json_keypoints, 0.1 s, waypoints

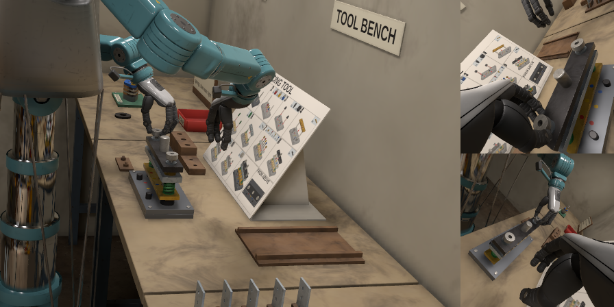R 370 -270 1037, 0 1 -100, 5 100 1, 39, tips 15 20 124, 24 74 125, 6 74 125. L 326 8 976, 0 0 -100, -77 64 0, 22, tips 15 -28 124, 24 -65 125, 6 -65 125. Base. Camera -370 -1679 1520, 46 83 -31, 89 -44 12
{"right": {"points": [370.1, -270.3, 1156.6, 368.8, -299.4, 1036.4, 371.8, -240.0, 1036.8], "thumb": [14.7, 19.7, 124.2], "index": [23.9, 74.2, 125.3], "middle": [6.1, 74.1, 125.0]}, "left": {"points": [325.8, 8.5, 1095.5, 310.0, 21.9, 975.5, 342.3, -5.1, 975.6], "thumb": [15.4, -28.0, 123.9], "index": [24.1, -65.0, 124.8], "middle": [5.8, -65.3, 124.9]}, "base": [0.0, 0.0, 0.000]}

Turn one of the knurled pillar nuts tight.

{"right": {"points": [358.0, -254.3, 1152.4, 362.9, -283.2, 1032.4, 351.9, -225.0, 1032.5], "thumb": [14.8, 19.7, 124.3], "index": [23.8, 73.8, 125.2], "middle": [6.1, 74.2, 125.0]}, "left": {"points": [325.2, 8.2, 1095.2, 315.3, 17.2, 975.2, 336.1, -0.3, 975.2], "thumb": [16.2, -38.6, 121.1], "index": [23.2, -59.3, 123.3], "middle": [6.6, -59.5, 122.9]}, "base": [0.0, 0.3, 0.000]}
